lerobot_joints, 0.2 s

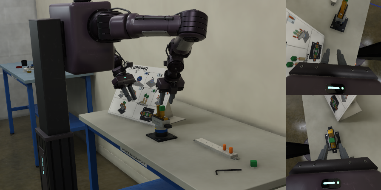R joints 91 55 -115 124 -41 -2 -109, 378 -72 179, 5 50 -87, 99 -13 -2, 35. L joints 85 85 -120 125 -35 5 -134, 350 209 145, 14 -56 -82, -97 -26 1, 24. Torso joints 830. Base. Camera -551 -1636 621, 45 86 -22, 88 -47 -5
{"right_j1.pos": 91.4, "right_j2.pos": 55.0, "right_j3.pos": -114.8, "right_j4.pos": 123.8, "right_j5.pos": -41.2, "right_j6.pos": -2.0, "right_j7.pos": -109.3, "right_grip.pos": 32, "left_j1.pos": 85.5, "left_j2.pos": 85.5, "left_j3.pos": -119.5, "left_j4.pos": 124.8, "left_j5.pos": -35.2, "left_j6.pos": 5.1, "left_j7.pos": -133.7, "left_grip.pos": 21, "t1.pos": 830.0, "forward.pos": 0.0, "left.pos": 0.0, "turn_left.pos": 0.0}

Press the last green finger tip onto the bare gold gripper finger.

{"right_j1.pos": 93.6, "right_j2.pos": 60.1, "right_j3.pos": -116.1, "right_j4.pos": 126.2, "right_j5.pos": -45.4, "right_j6.pos": -6.4, "right_j7.pos": -100.3, "right_grip.pos": 38, "left_j1.pos": 85.2, "left_j2.pos": 85.2, "left_j3.pos": -119.7, "left_j4.pos": 124.4, "left_j5.pos": -34.8, "left_j6.pos": 5.1, "left_j7.pos": -133.8, "left_grip.pos": 21, "t1.pos": 831.9, "forward.pos": -0.1, "left.pos": -0.1, "turn_left.pos": 0.0}
